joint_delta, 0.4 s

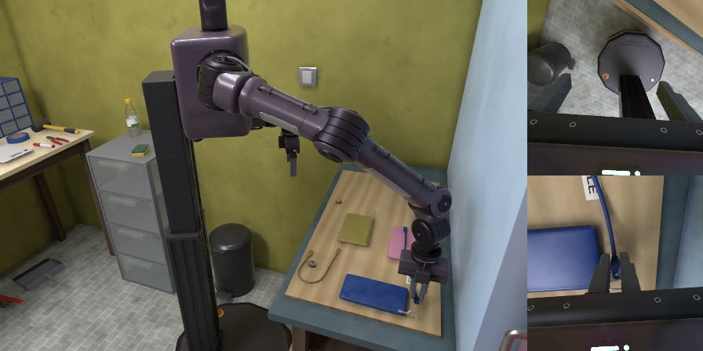R joints 75 35 -124 51 -48 15 50, 543 -376 904, 0 0 -100, 90 -43 0, 12. L joints -32 2 -12 136 -19 -105 29, 272 143 1041, 0 0 -100, 0 -100 0, 110. Torso joints 944. Base. Camera 145 -1073 1650, 2 88 -47, 100 -4 -4

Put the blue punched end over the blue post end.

R480511498485519506485489 L500500500500500500499500 B500500500
